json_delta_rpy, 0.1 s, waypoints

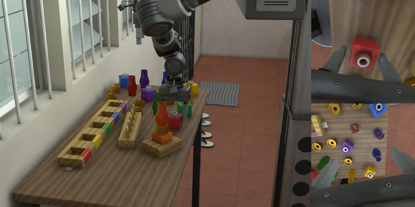R 516 -366 1058, 0 0 -100, 0 -100 0, 110. L 349 9 849, 0 0 -100, 97 -23 0, 68. Base. Camera 292 1540 1511, 8 -93 -37, -100 -8 -1

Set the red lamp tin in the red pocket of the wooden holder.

{"right": {"position": {"x": -0.3, "y": -0.3, "z": 0.0}}, "left": {"position": {"x": -0.2, "y": -0.4, "z": -7.5}, "rotation": {"roll": 0.2, "pitch": -0.4, "yaw": -0.1}, "grip": 0.39}}
